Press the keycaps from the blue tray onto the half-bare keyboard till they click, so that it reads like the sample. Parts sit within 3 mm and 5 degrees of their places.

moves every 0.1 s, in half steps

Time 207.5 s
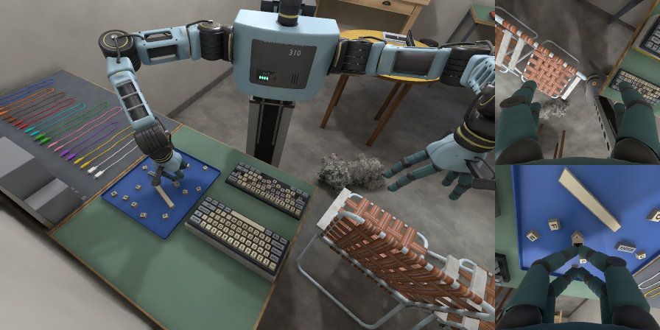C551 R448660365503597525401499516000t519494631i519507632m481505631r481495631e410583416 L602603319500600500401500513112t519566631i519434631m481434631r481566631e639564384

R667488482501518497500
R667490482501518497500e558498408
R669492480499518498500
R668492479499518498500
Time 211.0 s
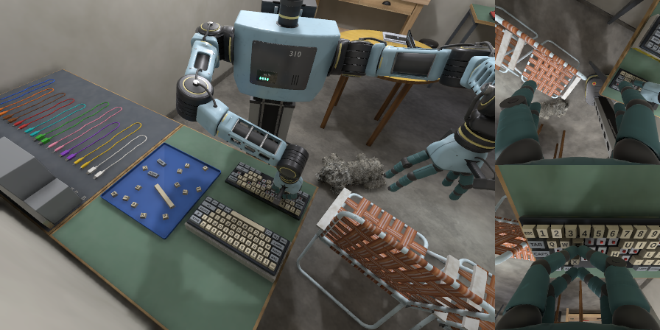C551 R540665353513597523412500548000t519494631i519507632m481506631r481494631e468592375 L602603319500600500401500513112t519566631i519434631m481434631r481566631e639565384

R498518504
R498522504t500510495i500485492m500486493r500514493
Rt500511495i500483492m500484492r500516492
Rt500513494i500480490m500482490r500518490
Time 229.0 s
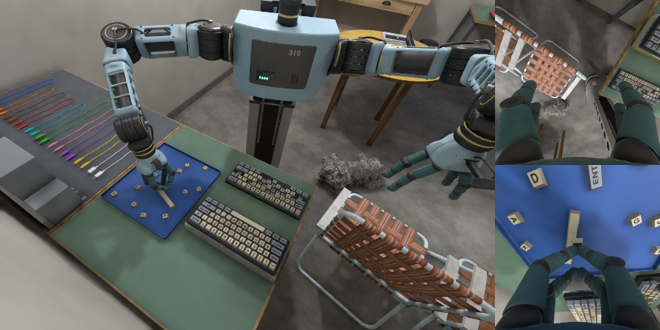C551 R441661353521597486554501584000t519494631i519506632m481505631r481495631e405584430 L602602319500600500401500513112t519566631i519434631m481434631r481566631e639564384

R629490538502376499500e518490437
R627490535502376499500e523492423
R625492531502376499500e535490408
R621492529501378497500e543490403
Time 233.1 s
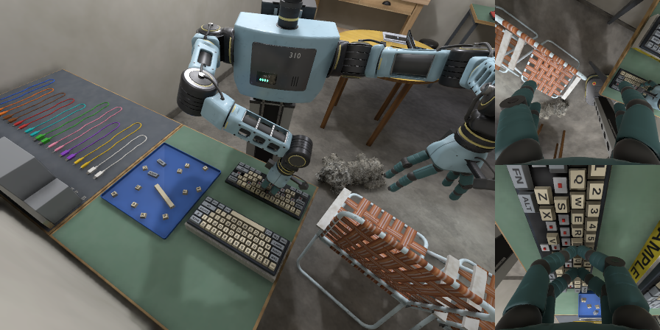C551 R526664356477597513452500412000t519494631i519506632m481506631r481494631e470587375 L602603319500600500401500513112t519566631i519434631m481434631r481566631e639565384

R498518504
R498520504500500500500t500508496i500486493m500488494r500512494
R498524504t500510495i500484492m500485493r500515493
R498526504t500511494i500481490m500483491r500517491
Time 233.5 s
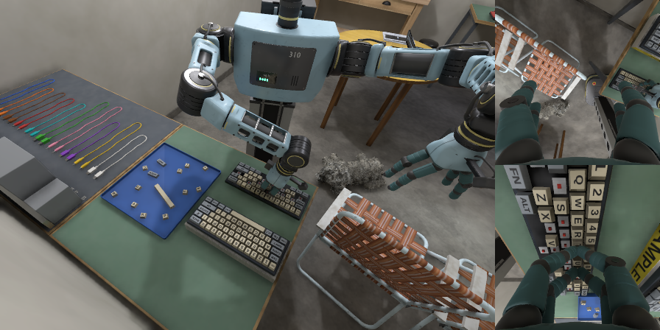C551 R526665356478597512452500412000t518495631i519506631m481506631r481495631e470587375 L602602320500600500401500513112t519566631i519434631m481434631r481566631e639565384

R498522504t500512494i500480490m500481490r500519490
R498510504t500514493i500477488m500479488r500521488
R499500498500500500500i500477487m500478487r500522487
hold
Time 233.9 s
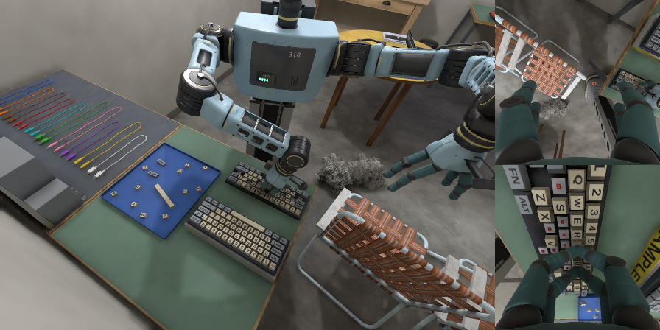C551 R526665355479597511452500412000t518495630i519505630m481505631r481495631e470587375 L602603319500600500401500513112t519566631i519434631m481434631r481566631e639565384

hold
Ri500477487
hold
R498500504t501515492i500476486m500477486r500523486
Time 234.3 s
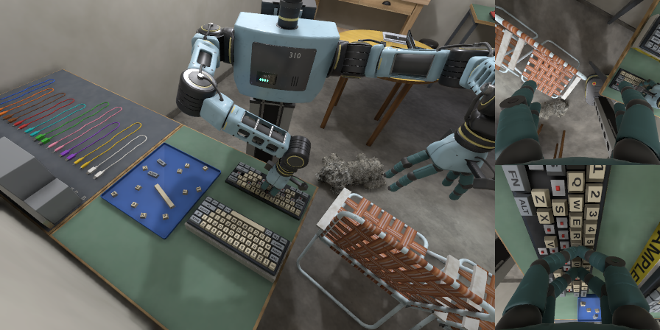C551 R526665355479597511452500412000t518495630i519505631m481505631r481495631e470587375 L602603319500600500401500513112t519566631i519434631m481434631r481566631e639565384

R499498506501500502500t500511495i500481490m500483490r500517490
R499494506502500503500t500504498i500491496m500493496r500507496
R499486506t500505498i500490495m500491496r500509495
R499480503t500511494i500481489m500482490r500518490
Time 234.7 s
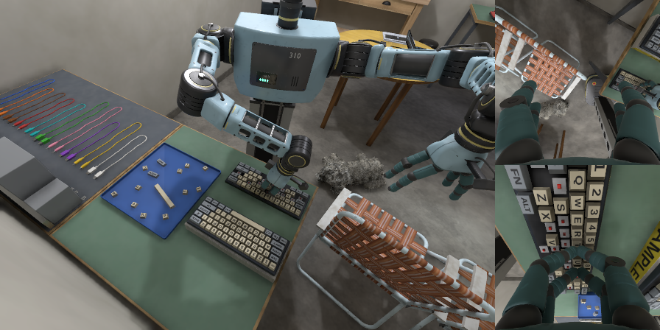C551 R526664356477597512452500412000t518494630i519506631m481506631r481494631e470587375 L602603319500600500401500513112t519566631i519434631m481434631r481566631e639565384

R499484503t500515492i500476485m500477486r500523486
Rt500516492i500476486
Ri500476486m500477487
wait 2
R486492508500510500500t500513493i500478487m500479488r500521488
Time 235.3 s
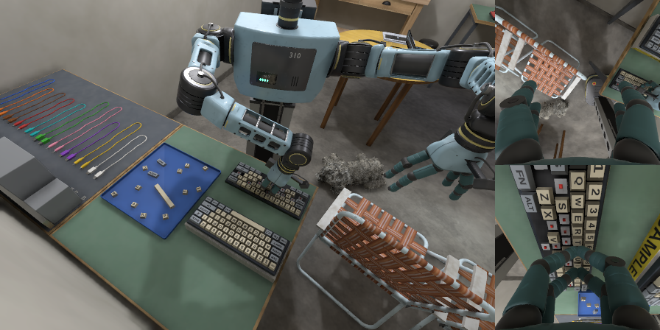C551 R526663356477597512452500412000t518495630i519505631m481505630r481495630e470586375 L602603319500600500401500513112t519566631i519434631m481434631r481566631e639565384

R473486517500524500500t500505496i500487492m500489493r500512493
R448482530500546500500t500494499i500503498m500503498r500497498
R424484544500566500500t500488501i500512500m500512500r500489500
R401488556502584499500i500512501r500488501
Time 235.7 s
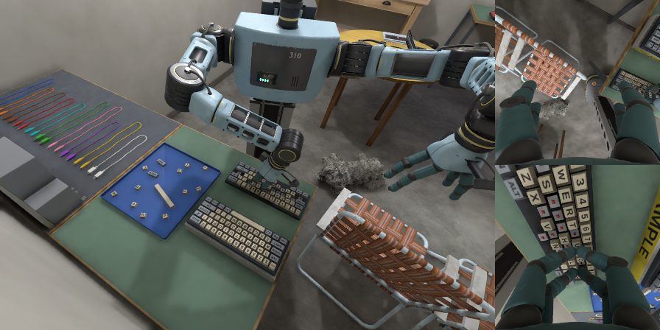C551 R519660360481597517432499426002t518490630i519508630m481508629r481492630e460584376 L602603319500600500401500513112t519566631i519434631m481434631r481566631e639565384

R388490562502596499500m500509502r500491502
R383494565502602499500t500498501i500504501m500504501r500496501
R382498563503604501500i500501500m500501500r500499500
R383502562503604501500t500501500r500501500e368492598
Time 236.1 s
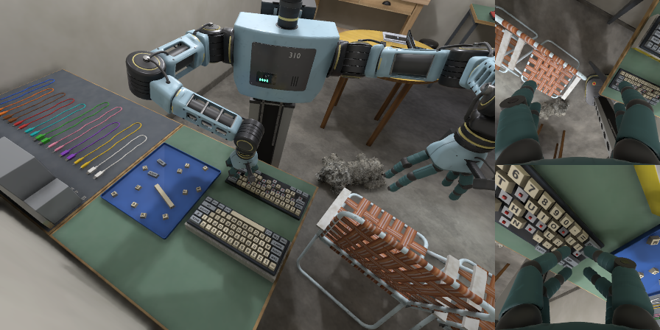C551 R499659371495597524403501478017t518483631i519517631m481517631r481483631e434582386 L602603319500600500401500513112t519566631i519434631m481434631r481566631e639565384

R384504560503604501500i500499500m500499500 Le498500497
R385508557503604501500
R388512555501600502500t500501500
R405516547501584502500i500499500m500499500r500501500
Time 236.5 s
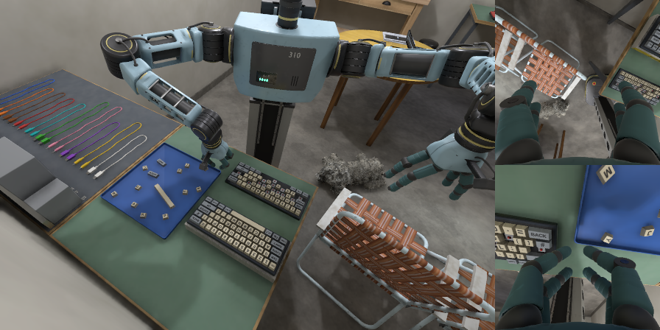C551 R479660380511597523408501540016t518484631i519516631m481516631r481484631e413582409 L602603319500600500401500513112t519566631i519434631m481434631r481566631e639565384

R429516534501564502500t500501500 L499500503
R458514519503540501500
R479512511501522502500
R494512506
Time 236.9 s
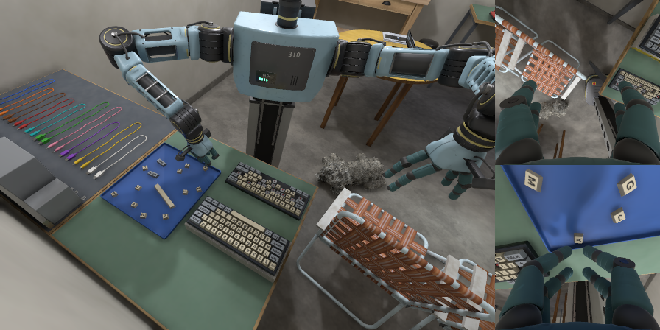C551 R469663385517597519425500566014t518485631i519515631m481515631r481485631e407584423 L602603320500600500401500513112t519566631i519434631m481434631r481566631e639565384

R502514508
R504512507
R504510507
R503506505500500500500
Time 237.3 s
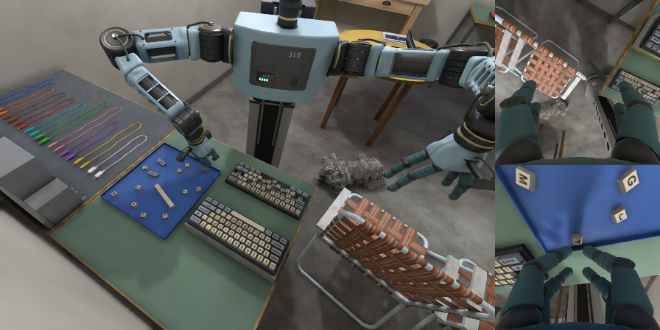C551 R470665386517597519426500567014t518485631i519515631m481515631r481485631e407585423 L602603319500600500401500513112t519566631i519434631m481434631r481566631e639565384

hold
hold
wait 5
R501508502
R503518501500502500500
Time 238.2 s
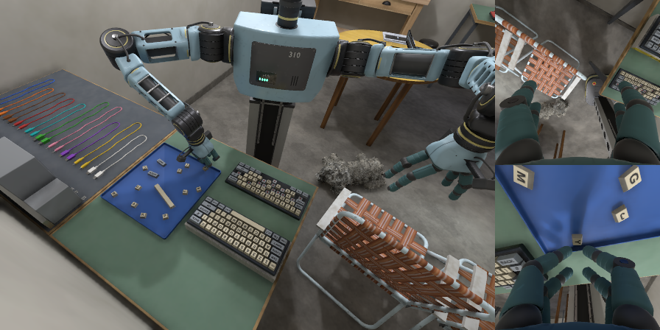C551 R470666386517597519426500567014t518485631i519515631m481515631r481485631e407585423 L602603319500600500401500513112t519566631i519434631m481434631r481566631e639565384

R501520502
R501514502t500505500i500495500m500496500r500505500
R499508503
Rt500505500m500496500r500505500
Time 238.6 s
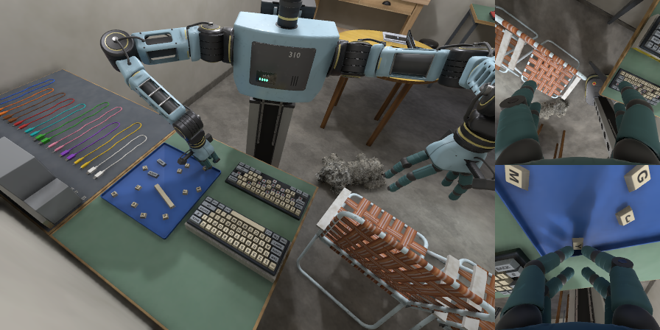C551 R470669386517597519426500567008t518488631i519512631m481513631r481488631e407586421 L602603319500600500401500513112t519566631i519434631m481434631r481566631e639565384

Rt500505500i500495500m500496500r500505500
R501500502t500505500i500495500m500496500r500505500
Rt500505500m500496500r500505500
Ri500495500m500496500r500504500
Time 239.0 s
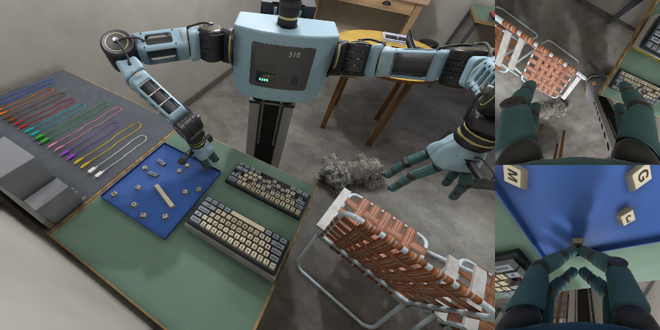C551 R470669386517597519426500567000t518494631i519508631m481509631r481493631e408586421 L602603319500600500401500513112t519566631i519434631m481434631r481566631e639565384

Ri500499500m500496500
Rt500506497i500491496m500492497r500508496
R499498503t500511494i500483491m500484492r500517491
R500492500500498500500t500518490i500475485m500476486r500525485
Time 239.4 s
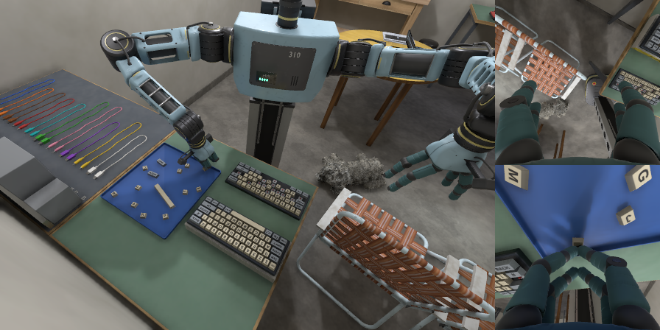C551 R470669386517597519426500567000t518494631i519508631m481507631r481495631e407586421 L602603319500600500401500513112t519566631i519434631m481434631r481566631e639565384

R505480492500488500500t500515492i500478488m500480489r500520488
R515468482500476500500t500510496i500485493m500487494r500513494
R530466461500454500500t500509496i500487494m500490495r500510495
R548468440500434500500
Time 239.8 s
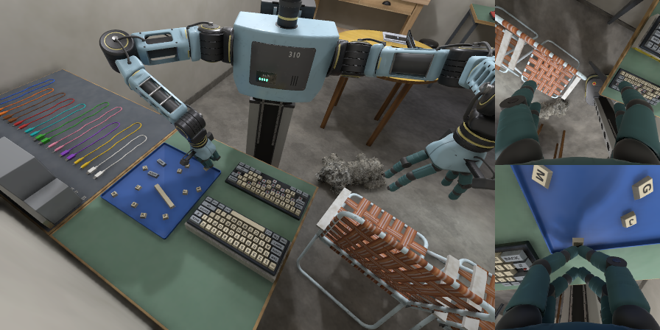C551 R472665382514597521418500557000t518495631i519508632m481507631r481495631e409584416 L602603320500600500401500513112t519566631i519434631m481434631r481566631e639565384

R569474425500416500500
R584476420500406500500t501510495i500485492m500487493r500513493
R598480426499400498500t501512494i500482491m500485492r500516492e610490378
R605482433499398498500t500513493i500480489m500483490r500518490e622492392
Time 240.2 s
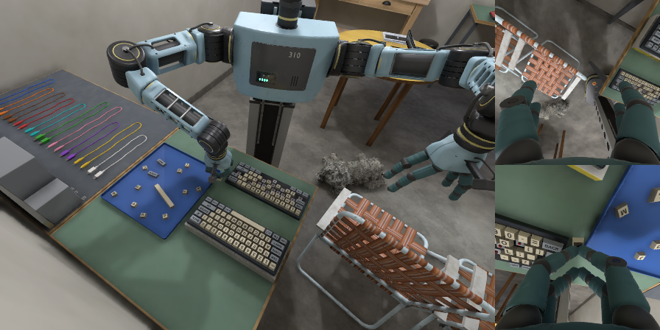C551 R485660368501596527400499505000t518495631i519508632m481507631r481496631e425582394 L602603319500600500401500513112t519566631i519434631m481434631r481566631e639565384

R612484445499398498500t500515492i500478487m500480489r500520488e628496407 Le497496499
R618488458499398498500t500516491i500476486m500478488r500522487e635502422
R623492471499398498500t500517491i500474485m500478487r500523486
R622500481497400499500
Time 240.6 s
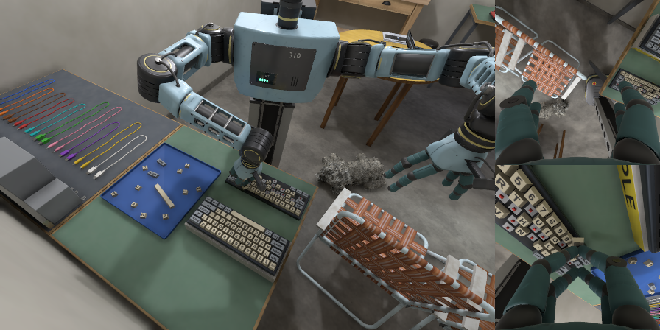C551 R503658360487596524412500452000t518495631i519508632m481506630r481496631e448582379 L602603319500600500401500513112t519566631i519434631m481434631r481566631e639565385

R604504490497416499500
R579508498499436498500
R546508502498460497500
R520508502498478497500
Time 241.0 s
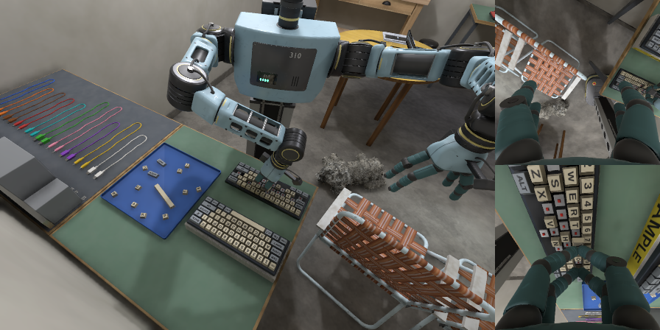C551 R522659358477596514448500415000t518495631i519508632m481506630r481496631e465584375 L602603319500600500401500513112t519566631i519434631m481434631r481566631e639565385

R506510501t501512494i500481490m500484492r500516491
R499514503t501508496i500487494m500490495r500510495
R498514501
R498510501
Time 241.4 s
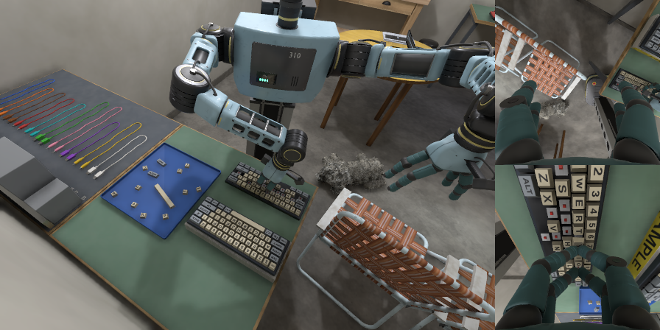C551 R523661358478597513451500413000t519495631i519508632m481507631r481496631e466585375 L602603319500600500401500513112t519566631i519434631m481434631r481566631e639565385

hold
hold
R498500504
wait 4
R497498502
hold
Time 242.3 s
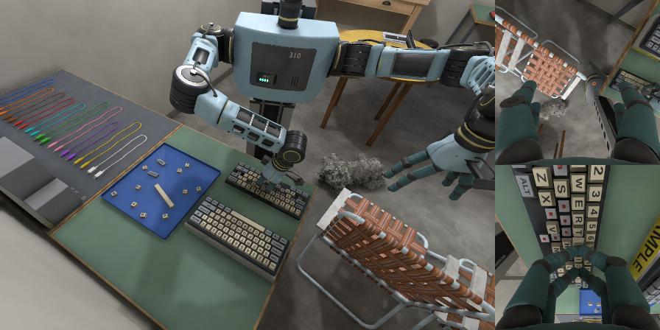C551 R522662358478597513451500413000t519495631i519508632m481507631r481496631e466585375 L602603319500600500401500513112t519566631i519434631m481434631r481566631e639565385

hold
hold
R495500503500496500500
R492500502500492500500
R492504502500492500500
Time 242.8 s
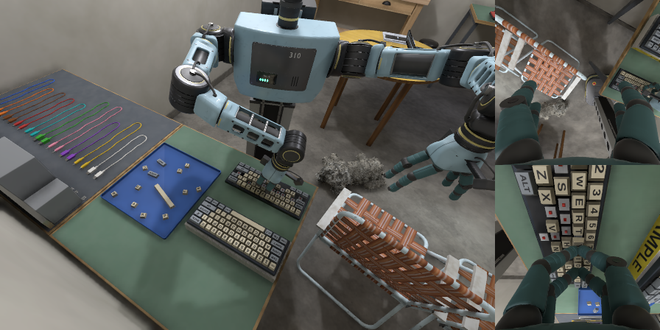C551 R522662358477597512453500412000t519495631i519508632m481507631r481496631e465585375 L602603319500600500401500513112t519566631i519434631m481434631r481566631e639565385

R495510503
R498514504
R499514503
R498514501
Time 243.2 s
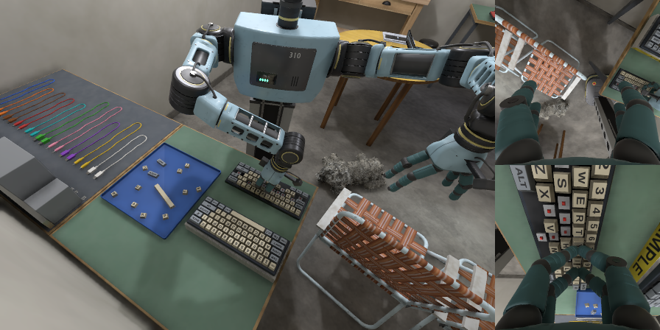C551 R521664358477597512455500411000t519495631i519508632m481507631r481496631e465586375 L602603319500600500401500513112t519566631i519434631m481434631r481566631e639565385

R498516501
R497518502
R495522503t500511496i500485493m500487494r500513494
R495522503t500512494i500482491m500485492r500515491
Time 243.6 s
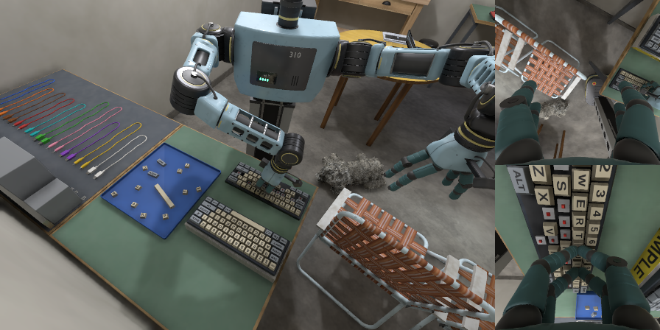C551 R522666358478597511454500411000t519494631i519508631m481507631r481496631e466587375 L602603320500600500401500513112t519566631i519434631m481434631r481566631e639565384

Rt500514494i500480490m500482491r500518490
R495508503t500515492i500478488m500480489r500520488
R495496503t500516492i500475487m500478488r500522488
R497486502t500517491i500474486m500477487r500522486
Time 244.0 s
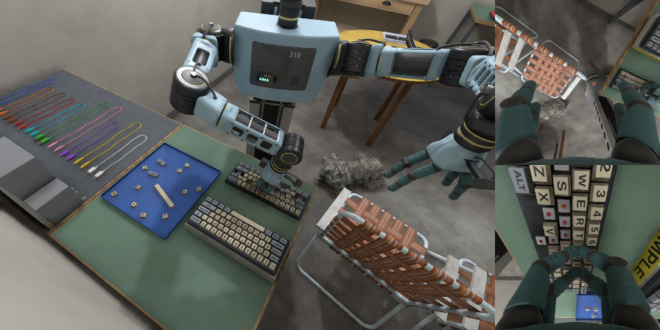C551 R522666358478597511455500411000t519495631i519508631m481507631r481496631e465587375 L602603319500600500401500513112t519566631i519434631m481434631r481566631e639565384

R495478503
R496478505
Ri500477486
R499496503
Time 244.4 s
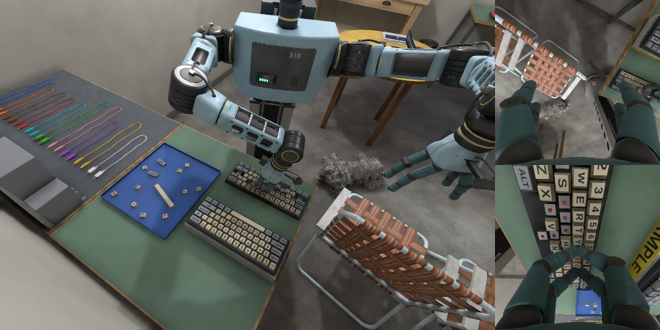C551 R521663358477597512454500411000t519496631i519506631m481506631r481496631e465585375 L602603320500600500401500513112t519566631i519434631m481434631r481566631e639565385

hold
hold
R488488507500512500500m500478487r500522487
R472474515500526500500t500510494i500484490m500484491r500515491
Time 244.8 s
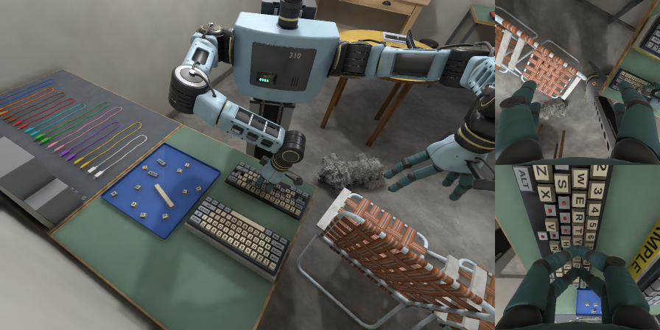C551 R521662358477597513453500412000t519496631i519506631m481506631r481496631e465585375 L602603319500600500401500513112t519566631i519434631m481434631r481566631e639565385

R438466524500550500500t500498499i500498497m500498498r500500498
R405466528500572500500t500489500i500509500m500508500r500489500
R374470528500592500500t500489501i500510501m500510501r500488501e370472545
R357474523501604502500i500509501m500508501r500491501e355480566
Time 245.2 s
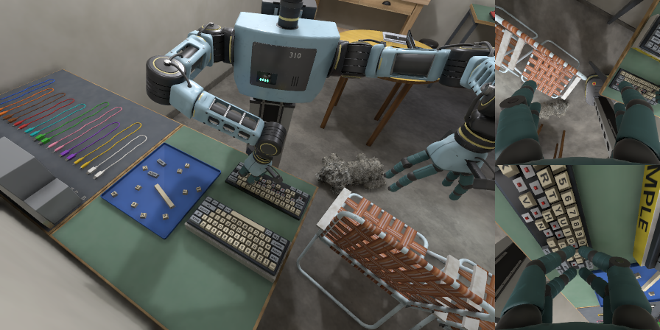C551 R507657362484597519423500436008t519488631i519511631m481511630r481489631e448581379 L602603319500600500401500513112t519566631i519434631m481434631r481566631e639565385

R348480509501610502500e360486582
R346488494503612501500i500501500e373496592
R349496473501612502500
R354502454501612502500
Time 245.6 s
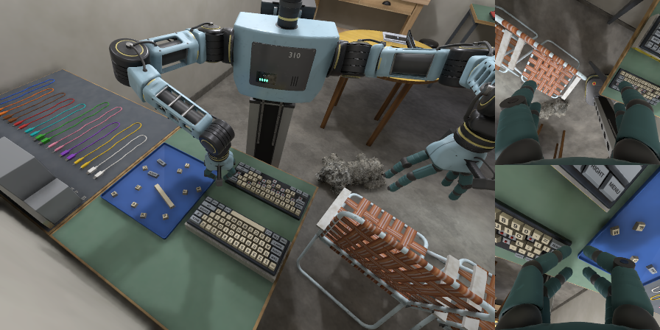C551 R481654362500597526400501499015t519484631i519516631m481516631r481484631e424579395 L602603319500600500401500513112t519566631i519434631m481434631r481566631e639565385

R359506432501612502500t500501500i500499500m500499500r500501500
R365514414501614502500
R373522397501614502500
R385528390499610503500
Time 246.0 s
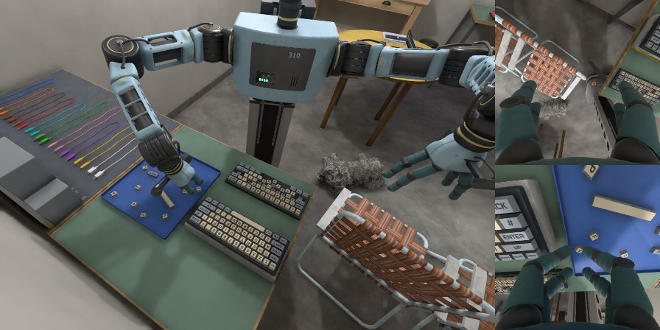C551 R457656347517596521423500563014t519485631i519515631m481515631r481485631e417582403 L602603319500600500401500513112t519566631i519434631m481434631r481566631e639565385

R410532403498592501500e518516475
R436534427497570502500
R464528457497544502500
R482520478498524504500
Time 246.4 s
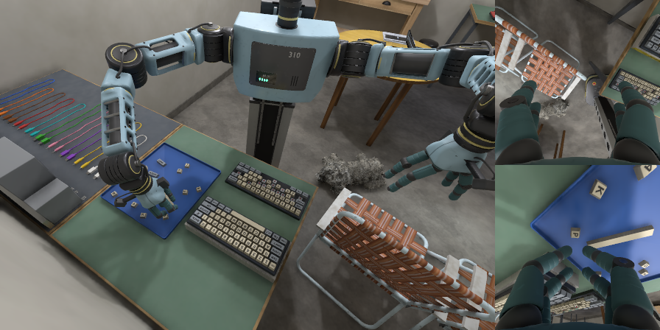C551 R445662333525596511460500592013t519485631i519515631m481515631r481485631e420585399 L602603319500600500401500513112t519566631i519434631m481434631r481566631e639564385

R496516493
R504516500498504501500
R507514503
R505510504
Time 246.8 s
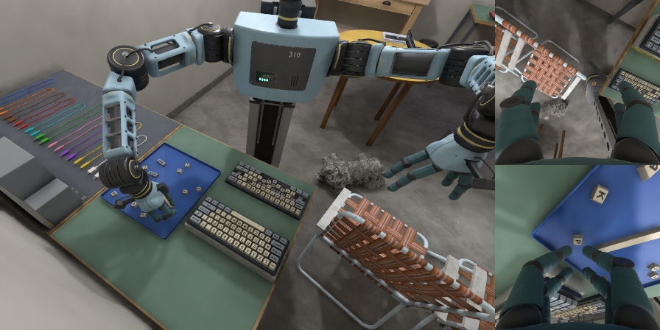C551 R445665332524597510464500593013t519485631i519515631m481515631r481485631e420586399 L602603319500600500401500513112t519566631i519434631m481434631r481566631e639564385

hold
R502502503
hold
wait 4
R502498503
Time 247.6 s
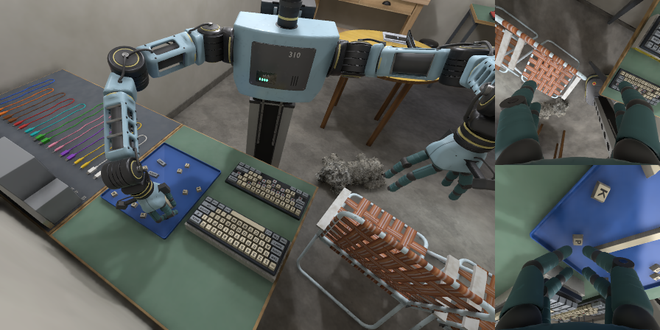C551 R445666332524597509464500593013t519485631i519515631m481515631r481485631e420587399 L602603319500600500401500513112t519566631i519434631m481434631r481566631e639564385

hold
hold
hold
R501508502500502500500
R502516503500504500500
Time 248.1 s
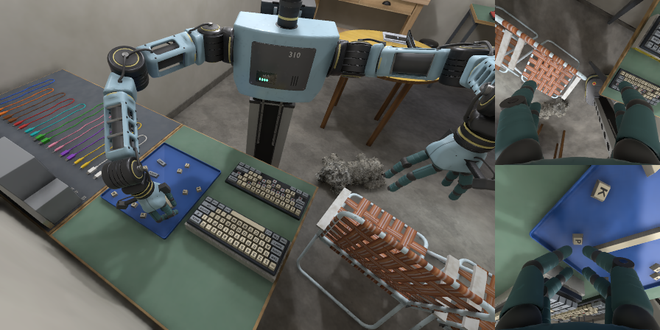C551 R445666332524597509464500593013t519485631i519515631m481515631r481485631e420587399 L602603319500600500401500513112t519566631i519434631m481434631r481566631e639564385

R502520503
R500514504t500505500i500495500m500495500r500505500
R499508503
R499504503t500505500i500495500m500495500r500505500
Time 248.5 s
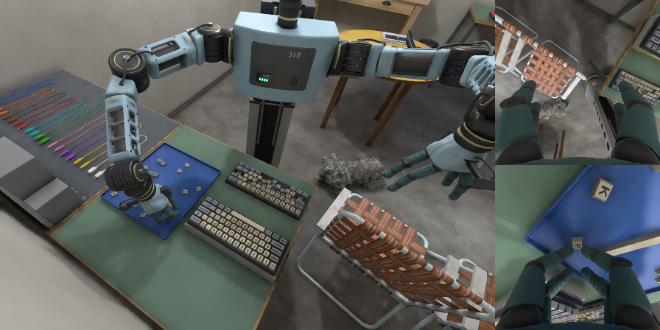C551 R446669332525597509466500594007t519488631i519512631m481512631r481488631e421588398 L602603319500600500401500513112t519566631i519434631m481434631r481566631e639564385

R501502502t500505500i500495500m500495500r500505500
Rt500505500i500495500m500495500r500505500
Rt500505500i500495500m500495500r500505500
Rt500505498i500493497m500494497r500506497
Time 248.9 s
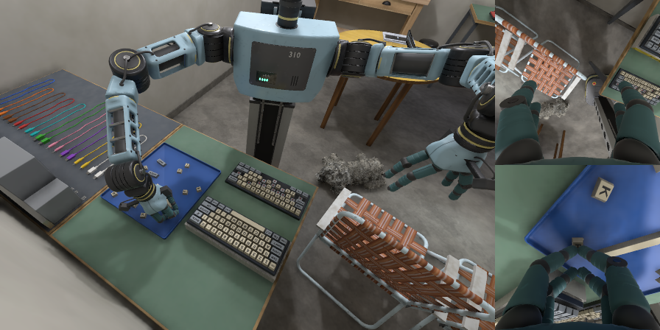C551 R446669332524597509466500594000t519493631i519507631m481507631r481493632e421588398 L602603319500600500401500513112t519566631i519434631m481434631r481566631e639564385

Rt500510495i500485492m500485492r500515492
R499500503t500516491i500476486m500477486r500523486
R499496503i500475485m500477486r500524486
R500490504500498500500i500475486m500477487
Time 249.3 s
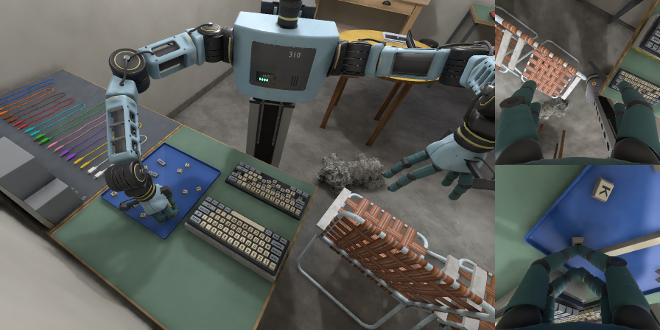C551 R446669332524597509466500594000t519494631i519507631m481505630r481495630e421588398 L602603319500600500401500513112t519566631i519434631m481434631r481566631e639564385

R505480516500490500500t500512494i500482491m500484492r500516492
R513470532500476500500t500508496i500488494m500490495r500510495
R525468560500452500500
R541470585500428500500i500486493m500488494r500512494
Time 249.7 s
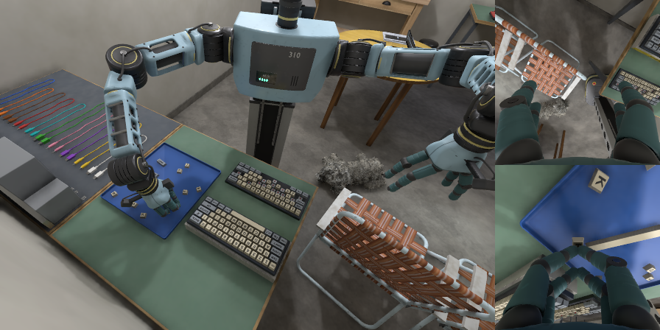C551 R448665337523597512453500588000t519494631i519508631m481506631r481494631e418586401 L602603319500600500401500513112t519566631i519434631m481434631r481566631e639564385

R555474605500408500500t500510495i500484492m500486493r500514493
R570478614502396499500t500512494i500481490m500483491r500517491
R583480611502390499500t500513494i500479489m500481490r500519490e497482507
R592482600502388499500t500515492i500477487m500479488r500521488
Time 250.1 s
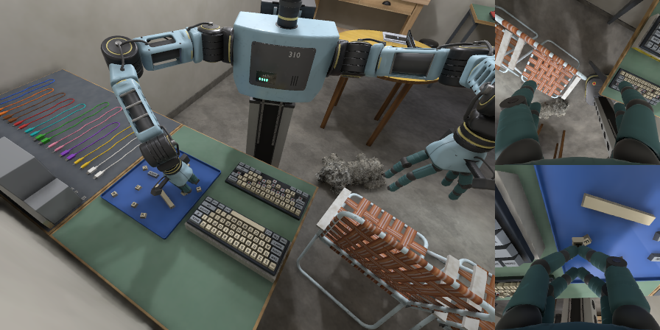C551 R459661356512597522412500547000t519494631i519507631m481505630r481495631e415583406 L602603320500600500401500513112t519566631i519434631m481434631r481566631e639565385

R604484584502388499500t500516491i500475485m500477486r500523486
R612486567503388501500m500477487
R619490549503388501500
R623494532502388499500e588490410
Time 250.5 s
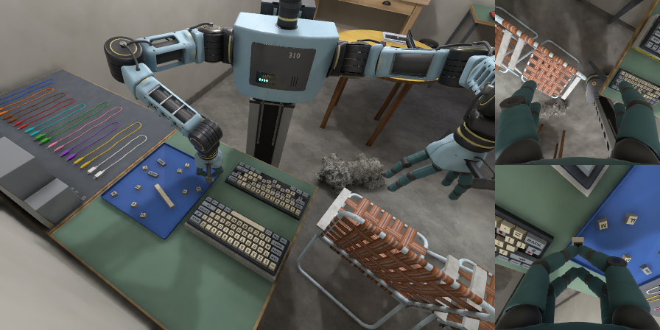C551 R477658368494597525402499480000t519494631i519508631m481505630r481495631e422581397 L602603319500600500401500513112t519566631i519434631m481434631r481566631e639565384

R628498513502390499500
R627500500502394499500
R610504491501410497500
R583506489501430497500
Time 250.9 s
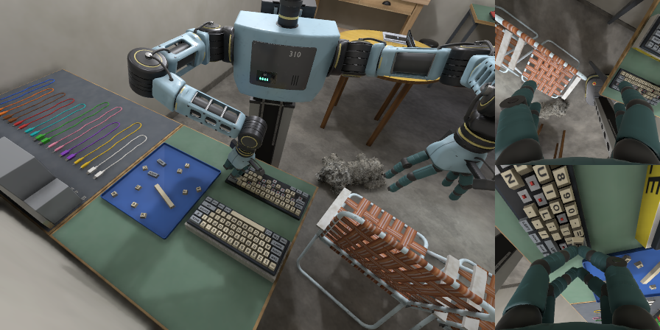C551 R499659369479596517434500425000t519494631i519508631m481505631r481495631e441580382 L602603319500600500401500513112t519566631i519434631m481434631r481566631e639564385

R549508491499456498500
R523508495499478498500
R506510499499492498500t500514493i500478488m500481489r500520489
R501512502t500509496i500485493m500487494r500513494
